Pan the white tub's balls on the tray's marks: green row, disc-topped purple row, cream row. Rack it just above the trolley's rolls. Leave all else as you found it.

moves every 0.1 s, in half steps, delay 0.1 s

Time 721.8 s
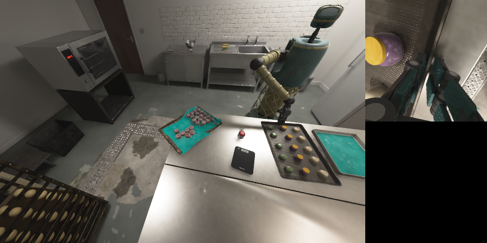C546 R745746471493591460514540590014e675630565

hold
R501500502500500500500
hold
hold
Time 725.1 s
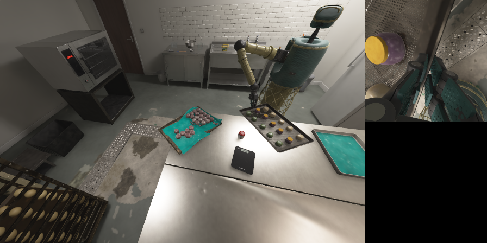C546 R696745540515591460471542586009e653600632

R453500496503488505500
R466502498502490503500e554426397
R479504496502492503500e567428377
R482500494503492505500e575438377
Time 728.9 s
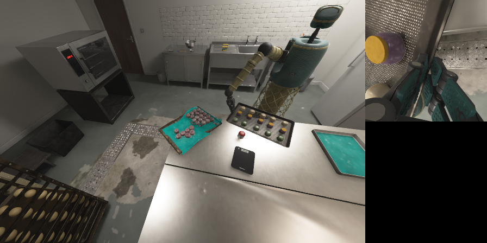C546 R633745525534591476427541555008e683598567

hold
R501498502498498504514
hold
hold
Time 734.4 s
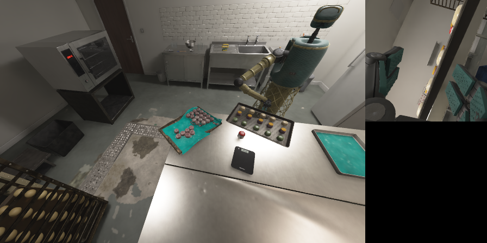C546 R733746532443469424481595476078e666706611

hold
hold
hold
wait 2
R502500499e503494501
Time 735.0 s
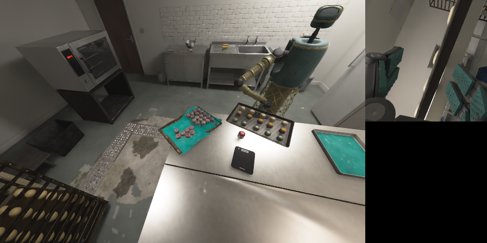C546 R732747531442469424482595476078e666707611

Re506490499
Re507488500
Re507488500
R500502500e509484499
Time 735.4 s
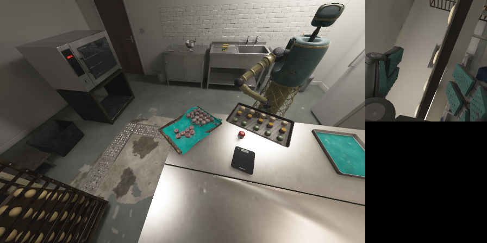C546 R733747531442469424482595476078e668705611

Re510482501
Re512480500
Re512480500
Re512480500
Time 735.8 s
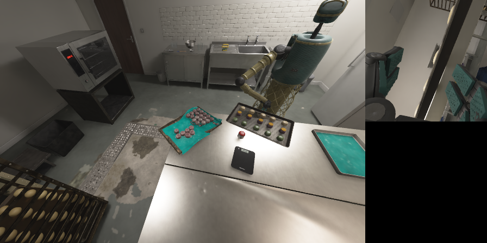C546 R732747531442469424482595475078e671701611

Re513480502
R500500500e514478501
Re514476501
Re514476501
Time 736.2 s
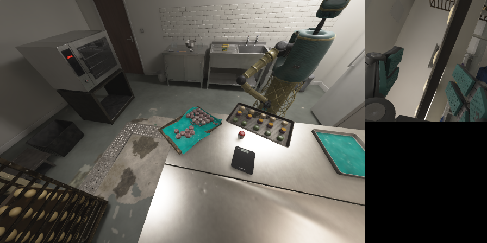C546 R732747531442469425481595475078e674696611

Re514478501
Re514480501
R500498500e512480500
Re510484501
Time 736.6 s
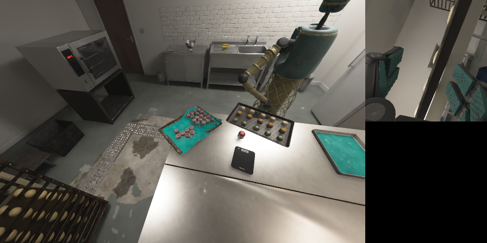C546 R732747531442469425482595475078e677692611

Re508488502
Re507490500
hold
R502498499e503494501
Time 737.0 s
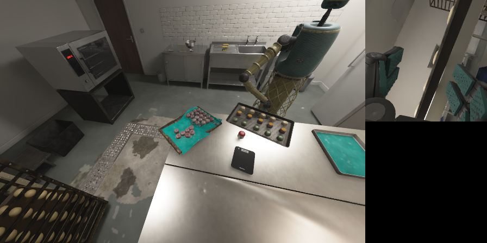C546 R732747531442469425482595475078e678690611

hold
hold
hold
hold
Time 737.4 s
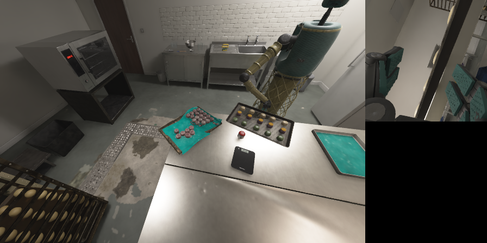C546 R732747531442470424482595476078e679690611

hold
Re499510522
Re501522548
Re504528561
Re507526561
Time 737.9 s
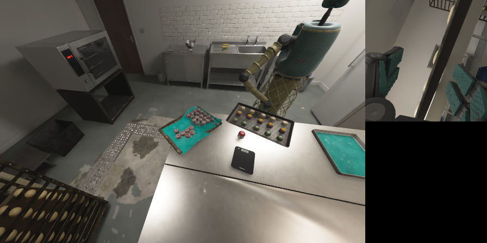C546 R732747531442470425482595476078e679693619

Re509526560
R501500502e511526559
Re512526558
Re514526557
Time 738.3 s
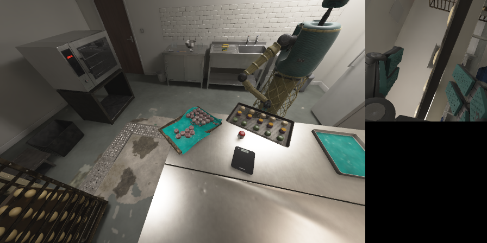C546 R732747531442470425482595476078e682699632

Re517524555
Re522524555
Re522524555
Re523524554
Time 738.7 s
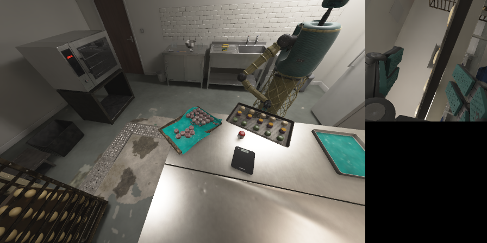C546 R732747531442470425482595476078e687705643

Re526524550
Re520516537
hold
hold
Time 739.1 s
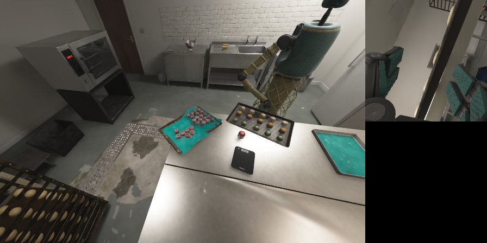C546 R732747531442469425482595476078e691709651

hold
R494500490503498498500
R484500477505498497500
R468498456509500495500
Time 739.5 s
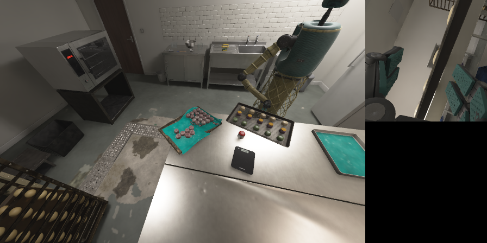C546 R731747530442471424483596477078e690708650

R456498440512500493500
R448496431509500495500
R447498432e488490470
R450500434e493494469
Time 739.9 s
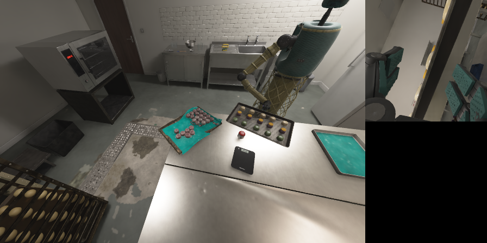C546 R721746517441477422486597482078e687705644

R457500442
R468498456
R478500471
R483500480
